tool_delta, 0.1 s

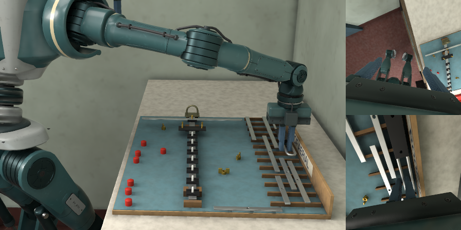R 314 527 1188, -1 100 0, 100 1 -4, 11. L -226 227 1535, 0 100 0, 82 0 -57, 110. Base. Camera 564, 0 34 94, 100 0 0

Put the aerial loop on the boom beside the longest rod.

R500500500500500500489
